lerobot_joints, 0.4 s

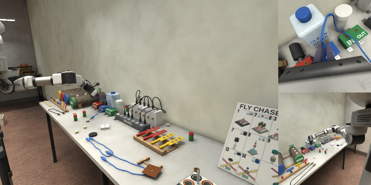R joints 37 94 -105 99 45 -75 97, 889 33 101, 65 -28 -70, -39 -92 1, 13. Torso joints 616. Base. Camera 194 -1397 504, 59 77 -22, 79 -62 -4
{"j1.pos": 37.5, "j2.pos": 94.2, "j3.pos": -105.0, "j4.pos": 99.5, "j5.pos": 44.8, "j6.pos": -75.5, "j7.pos": 97.0, "grip.pos": 12, "t1.pos": 615.9, "forward.pos": 0.0, "left.pos": 0.0, "turn_left.pos": 0.0}

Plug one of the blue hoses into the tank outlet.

{"j1.pos": 37.6, "j2.pos": 92.0, "j3.pos": -105.9, "j4.pos": 98.8, "j5.pos": 42.5, "j6.pos": -74.1, "j7.pos": 98.0, "grip.pos": 0, "t1.pos": 615.9, "forward.pos": 0.0, "left.pos": -0.1, "turn_left.pos": 0.0}
